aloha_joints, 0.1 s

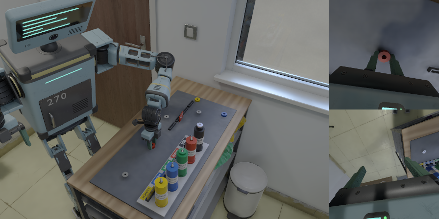R joints 125 68 -80 117 -73 108 -137, 375 -333 358, 9 1 -100, -17 99 0, 110. L joints 93 46 -102 106 77 -73 78, 433 227 22, 0 0 -100, -26 96 0, 32. Torso joints 490. Base. Camera 1141 -373 1025, -55 54 -64, 70 72 0
[1.625, 0.806, -1.786, 1.847, 1.337, -1.270, 1.356, 0.29, 2.182, 1.179, -1.397, 2.047, -1.266, 1.884, -2.385, 1.00, 0.490, 0.000, 0.000, 0.000]

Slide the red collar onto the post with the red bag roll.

[1.639, 0.813, -1.777, 1.861, 1.349, -1.286, 1.358, 0.24, 2.182, 1.180, -1.397, 2.047, -1.265, 1.885, -2.385, 1.00, 0.490, 0.000, 0.000, 0.000]
